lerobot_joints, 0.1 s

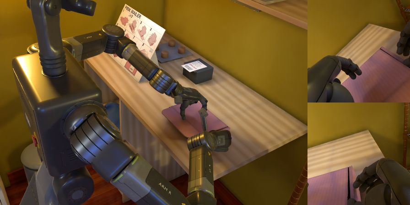R joints 37 44 -56 109 15 -45 111, 523 -105 980, 32 71 -62, 91 -41 -1, 21, tips 18 29 124, 21 64 126, 3 64 126, -13 65 121, -28 67 110. L joints 84 26 -100 106 31 -68 86, 511 15 1008, 20 -4 -98, -96 18 -21, 71, tips 15 -4 124, 24 -89 126, 7 -89 126, -10 -40 66, -21 -40 59. Torso joints 392. Base. Camera -185 -773 1797, 44 69 -58, 86 -51 4
{"right_j1.pos": 36.6, "right_j2.pos": 44.3, "right_j3.pos": -56.1, "right_j4.pos": 109.4, "right_j5.pos": 15.0, "right_j6.pos": -44.9, "right_j7.pos": 111.2, "right_grip.pos": 22, "right_thumb_x.pos": 17.6, "right_thumb_y.pos": 28.6, "right_thumb_z.pos": 124.5, "right_index_x.pos": 20.7, "right_index_y.pos": 64.4, "right_index_z.pos": 125.9, "right_middle_x.pos": 3.5, "right_middle_y.pos": 64.3, "right_middle_z.pos": 125.5, "right_ring_x.pos": -12.8, "right_ring_y.pos": 64.6, "right_ring_z.pos": 121.4, "right_little_x.pos": -27.5, "right_little_y.pos": 66.9, "right_little_z.pos": 109.6, "left_j1.pos": 83.6, "left_j2.pos": 25.7, "left_j3.pos": -100.0, "left_j4.pos": 105.9, "left_j5.pos": 31.0, "left_j6.pos": -68.4, "left_j7.pos": 85.6, "left_grip.pos": 74, "left_thumb_x.pos": 15.0, "left_thumb_y.pos": -3.5, "left_thumb_z.pos": 124.4, "left_index_x.pos": 23.6, "left_index_y.pos": -89.4, "left_index_z.pos": 125.6, "left_middle_x.pos": 6.6, "left_middle_y.pos": -89.2, "left_middle_z.pos": 125.6, "left_ring_x.pos": -9.8, "left_ring_y.pos": -40.3, "left_ring_z.pos": 66.0, "left_little_x.pos": -20.9, "left_little_y.pos": -39.5, "left_little_z.pos": 59.4, "t1.pos": 392.0, "forward.pos": 0.0, "left.pos": 0.0, "turn_left.pos": 0.0}

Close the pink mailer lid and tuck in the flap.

{"right_j1.pos": 36.6, "right_j2.pos": 44.5, "right_j3.pos": -56.3, "right_j4.pos": 110.4, "right_j5.pos": 14.9, "right_j6.pos": -46.6, "right_j7.pos": 110.5, "right_grip.pos": 29, "right_thumb_x.pos": -5.8, "right_thumb_y.pos": 21.6, "right_thumb_z.pos": 122.4, "right_index_x.pos": 20.7, "right_index_y.pos": 64.3, "right_index_z.pos": 125.9, "right_middle_x.pos": 3.5, "right_middle_y.pos": 64.3, "right_middle_z.pos": 125.5, "right_ring_x.pos": -12.8, "right_ring_y.pos": 64.6, "right_ring_z.pos": 121.3, "right_little_x.pos": -27.5, "right_little_y.pos": 66.4, "right_little_z.pos": 109.5, "left_j1.pos": 83.5, "left_j2.pos": 25.7, "left_j3.pos": -100.2, "left_j4.pos": 105.8, "left_j5.pos": 30.5, "left_j6.pos": -68.4, "left_j7.pos": 85.8, "left_grip.pos": 76, "left_thumb_x.pos": 15.1, "left_thumb_y.pos": -2.0, "left_thumb_z.pos": 124.2, "left_index_x.pos": 23.5, "left_index_y.pos": -89.6, "left_index_z.pos": 125.6, "left_middle_x.pos": 6.6, "left_middle_y.pos": -89.4, "left_middle_z.pos": 125.7, "left_ring_x.pos": -9.8, "left_ring_y.pos": -40.4, "left_ring_z.pos": 65.6, "left_little_x.pos": -20.7, "left_little_y.pos": -39.5, "left_little_z.pos": 59.6, "t1.pos": 391.7, "forward.pos": 0.0, "left.pos": 0.1, "turn_left.pos": 0.0}
